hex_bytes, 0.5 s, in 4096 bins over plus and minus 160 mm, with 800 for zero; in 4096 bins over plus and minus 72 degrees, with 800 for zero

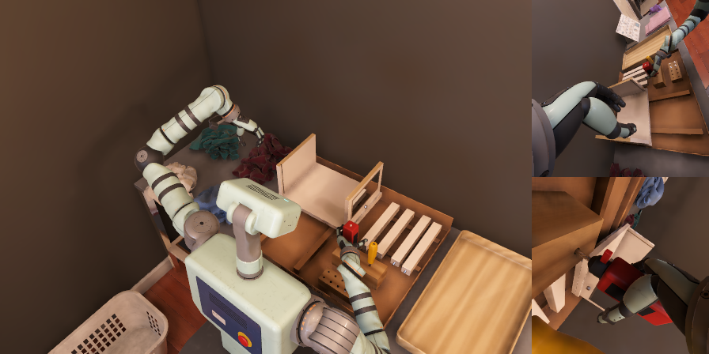R 208 1218 943, 66 27 70, -73 -1 68, 72, tips 13 -3 105, 18 82 106, 4 82 105. L -135 896 1107, 0 100 0, -99 0 10, 34, tips 13 -16 104, 17 -62 105, 3 -63 105. Base. Camera 1373, -6 69 72, 100 9 0

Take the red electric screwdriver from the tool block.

7FB80081D80080080036680083F7FF8017DA8008007BF800800800800800800800943800800800800800800800800800800800800
